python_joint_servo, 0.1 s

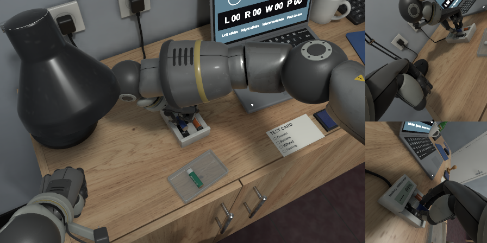R joints 94 1 -102 61 75 -111 148, 604 -30 62, -16 -1 -99, -1 -100 1, 9, tips 13 28 104, 20 49 106, 5 50 105, -9 35 47, -18 35 43. L joints 60 77 -64 136 39 -52 49, 495 217 126, 10 -4 -99, -93 36 -10, 0, tips 18 -37 67, 15 -40 105, 5 -37 63, -9 -34 56, -19 -33 50. Torso joints 221. Camera 258 143 684, 47 -24 -85, -42 -91 2
right.servo_j([1.633, 0.026, -1.787, 1.060, 1.309, -1.932, 2.582])
right.gripper.move(0.009)
right.move_thumb(0.013, 0.028, 0.104)
right.move_index(0.020, 0.049, 0.106)
right.move_middle(0.005, 0.050, 0.105)
right.move_ring(-0.009, 0.035, 0.047)
right.move_little(-0.018, 0.035, 0.043)
left.servo_j([1.043, 1.340, -1.124, 2.373, 0.678, -0.906, 0.859])
left.gripper.move(0.000)
left.move_thumb(0.018, -0.037, 0.067)
left.move_index(0.015, -0.040, 0.105)
left.move_middle(0.005, -0.037, 0.063)
left.move_ring(-0.009, -0.034, 0.056)
left.move_little(-0.019, -0.033, 0.050)
torso.move(0.221)

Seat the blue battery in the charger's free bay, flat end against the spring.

right.servo_j([1.634, 0.009, -1.824, 1.028, 1.334, -1.904, 2.581])
right.gripper.move(0.000)
right.move_thumb(0.015, 0.045, 0.098)
right.move_index(0.019, 0.040, 0.102)
right.move_middle(0.005, 0.043, 0.102)
left.servo_j([1.044, 1.340, -1.124, 2.371, 0.680, -0.904, 0.858])
left.move_thumb(0.018, -0.037, 0.068)
left.move_index(0.014, -0.039, 0.104)
left.move_middle(0.005, -0.036, 0.063)
